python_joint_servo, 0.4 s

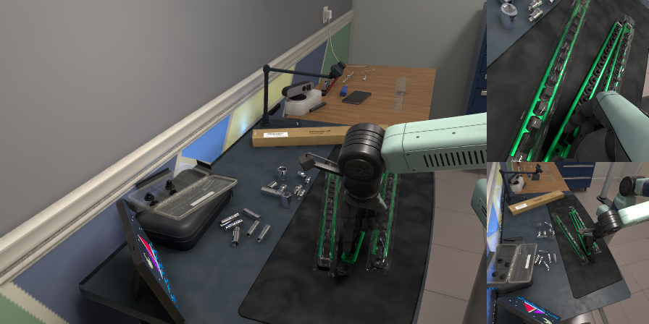R joints 17 67 -75 102 48 71 92, 167 -437 33, 27 -9 -96, -91 28 -29, 18, tips 15 23 125, 15 70 126, 6 43 74, -10 40 66, -22 39 60. Camera 813 -528 561, -87 -16 -47, -15 99 -5
arm.servo_j([0.293, 1.163, -1.314, 1.775, 0.834, 1.240, 1.607])
arm.gripper.move(0.018)
arm.move_thumb(0.015, 0.023, 0.125)
arm.move_index(0.015, 0.070, 0.126)
arm.move_middle(0.006, 0.043, 0.074)
arm.move_ring(-0.010, 0.040, 0.066)
arm.move_little(-0.022, 0.039, 0.060)

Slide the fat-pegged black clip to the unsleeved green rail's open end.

arm.servo_j([0.283, 1.184, -1.334, 1.732, 0.778, 1.297, 1.646])
arm.gripper.move(0.026)
arm.move_thumb(0.015, 0.020, 0.125)
arm.move_index(0.015, 0.078, 0.126)
arm.move_ring(-0.010, 0.041, 0.066)
arm.move_little(-0.021, 0.039, 0.059)
